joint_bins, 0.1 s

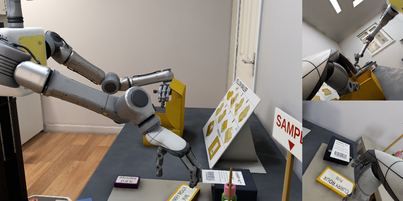R joints 69 70 -90 80 58 -37 71, 774 -504 862, 6 7 -100, 93 -36 3, 86, tips 10 0 134, 24 101 136, 7 105 136, -12 104 132. L joints 42 26 8 56 112 -102 -78, 672 207 873, -4 -81 -59, 3 59 -81, 23, tips 15 -31 135, 25 -70 135, 6 -71 135, -11 -71 131. Torso joints 670. Base. Camera 796 -1255 1275, -12 96 -26, 99 12 -1

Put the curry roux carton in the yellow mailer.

129 127 128 126 131 127 125 198 128 130 128 128 125 128 128 127 128 128 127 128 128 128 128 128 128 128 128 57 128 128 128 128 128 128 128 128 128 128 128 128 128 128 128 128
